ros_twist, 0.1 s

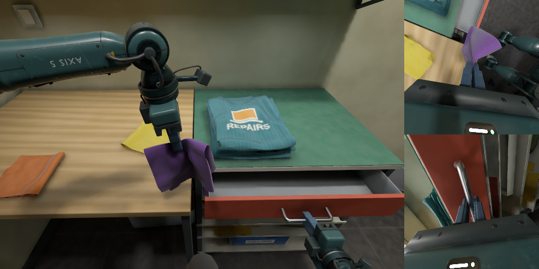R 412 -318 713, 95 2 -32, -32 0 -95, 12. L 440 57 998, 0 -14 -99, -99 -17 2, 4. Base. Head 0 40. Camera 116 -1 1297, 77 0 -64, 0 -100 0

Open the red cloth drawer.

right_twist: {linear: {x: -0.150, y: -0.008, z: 0.000}, angular: {x: 0.00, y: 0.00, z: 0.00}}
right_gripper: {position: 0.006}
left_twist: {linear: {x: 0.000, y: 0.000, z: 0.000}, angular: {x: 0.00, y: 0.00, z: 0.00}}
left_gripper: {position: 0.002}
cmd_vel: {linear: {x: 0.000, y: 0.000}, angular: {z: 0.00}}
head: {pan: 0.00, tilt: 0.00}
